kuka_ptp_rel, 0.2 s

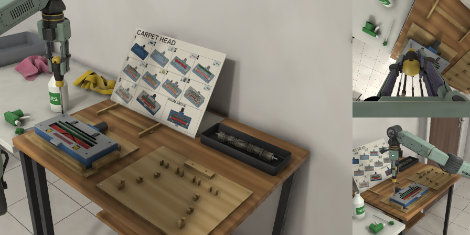R joints -74 115 83 62 70 107 -23, 685 374 219, 0 0 -100, 50 -87 0, 31. Torso joints 602. Base. Camera 20 -667 706, 68 55 -48, 65 -76 4

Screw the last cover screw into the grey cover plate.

PTP_REL {A1 -0.01, A2 -0.08, A3 -0.02, A4 0.25, A5 0.00, A6 -0.11, A7 -0.42}
GRIP(21.7)
